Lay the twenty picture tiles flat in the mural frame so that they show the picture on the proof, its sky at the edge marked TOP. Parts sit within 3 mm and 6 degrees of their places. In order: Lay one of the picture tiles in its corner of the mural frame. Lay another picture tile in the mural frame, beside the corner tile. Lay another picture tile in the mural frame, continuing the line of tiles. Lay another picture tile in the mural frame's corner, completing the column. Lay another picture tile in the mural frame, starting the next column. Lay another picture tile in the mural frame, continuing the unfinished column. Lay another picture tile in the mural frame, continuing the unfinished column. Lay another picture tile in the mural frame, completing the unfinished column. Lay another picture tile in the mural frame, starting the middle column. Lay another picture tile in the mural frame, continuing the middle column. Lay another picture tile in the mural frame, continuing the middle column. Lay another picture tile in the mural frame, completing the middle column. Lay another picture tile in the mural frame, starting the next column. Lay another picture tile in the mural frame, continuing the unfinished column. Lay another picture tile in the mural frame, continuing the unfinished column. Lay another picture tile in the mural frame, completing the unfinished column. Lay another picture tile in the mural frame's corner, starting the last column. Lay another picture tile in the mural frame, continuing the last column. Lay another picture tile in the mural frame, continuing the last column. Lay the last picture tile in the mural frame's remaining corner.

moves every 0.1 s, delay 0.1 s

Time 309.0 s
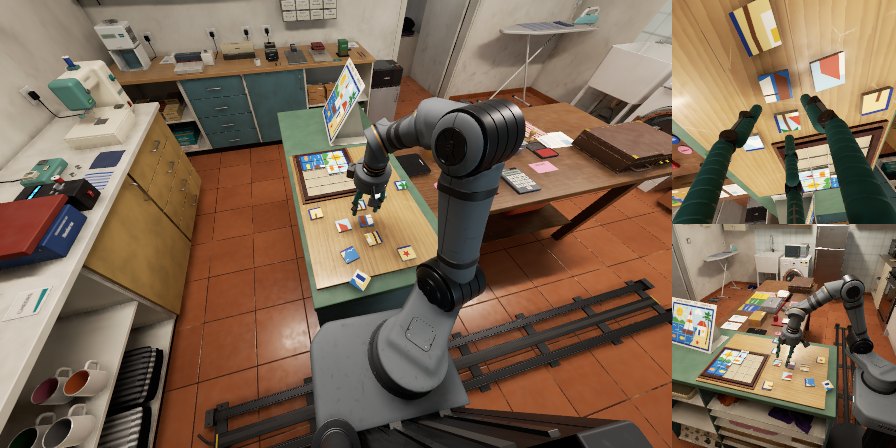C553 R524648379496598519425510435070e550545319 E490552

hold
hold
hold
R499506500
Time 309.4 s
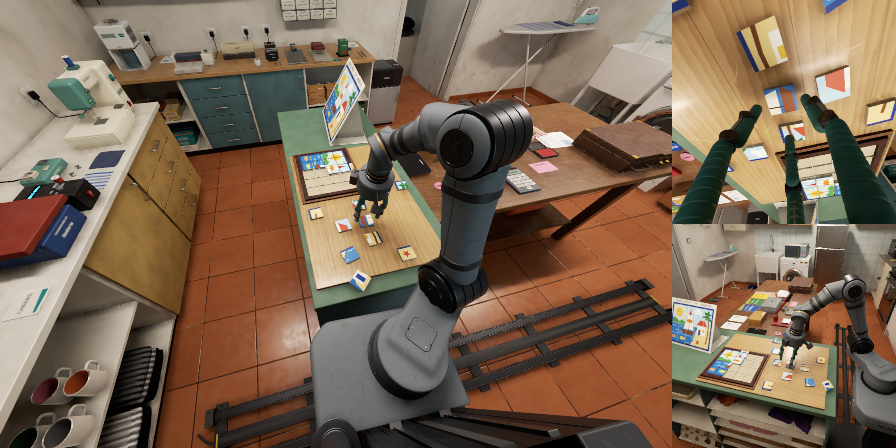C553 R525650377496598517424509435070e550545319 E490552

R499511500
R499511500
R500507500500500499481
R500503500
